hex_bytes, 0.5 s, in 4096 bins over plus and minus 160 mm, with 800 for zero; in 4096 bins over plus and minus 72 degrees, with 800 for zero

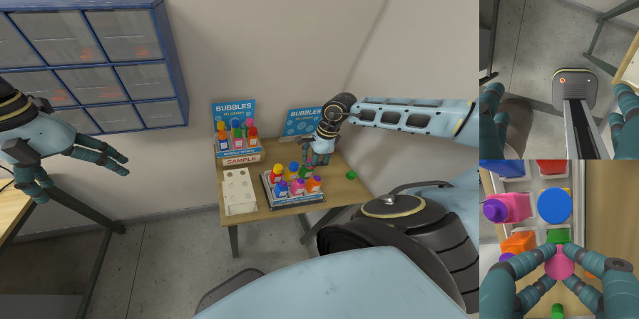R 265 454 381, 0 100 0, -10 0 99, 5, tips 19 -10 130, 19 11 130, -19 11 130, -19 -10 130. L -306 261 181, 0 100 0, 89 0 46, 112, tips 19 66 131, 19 -66 131, -19 -66 131, -19 66 131. Base. Camera 577, 0 76 65, 100 0 0

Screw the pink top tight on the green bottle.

8058008228037FFE1FFFF7F881D7F58007CA7E38007CE7EB8008347E3800800800800800800000800800800800800800800800800800800800800800800
